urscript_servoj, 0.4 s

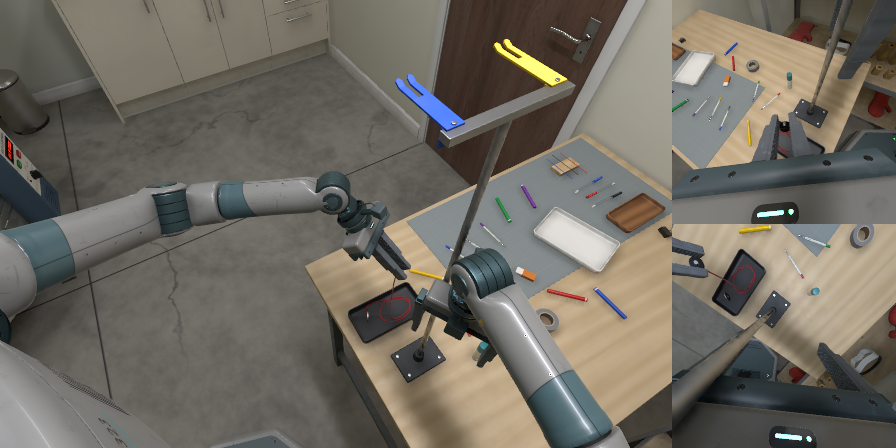R joints 49 45 -58 111 -116 100 -124, 540 -267 257, 0 0 -100, 0 -100 0, 128. L joints 54 15 -68 81 73 -58 -29, 651 -111 238, 9 -64 -76, -99 -15 1, 18. Torso joints 877. Camera 191 -260 1035, 49 35 -79, 54 -84 -4
servoj([0.8514, 0.7935, -1.0084, 1.9436, -2.0231, 1.7412, -2.1725]) # right
rq_move(0) # right
servoj([0.9415, 0.2668, -1.1813, 1.4062, 1.2656, -1.0076, -0.5092]) # left
rq_move(219) # left
set_torso([0.877])

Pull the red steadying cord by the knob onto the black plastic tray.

servoj([0.8514, 0.7935, -1.0083, 1.9450, -2.0229, 1.7416, -2.1712]) # right
servoj([0.9302, 0.1109, -1.2480, 1.0882, 1.2164, -0.9374, -0.5821]) # left
rq_move(255) # left
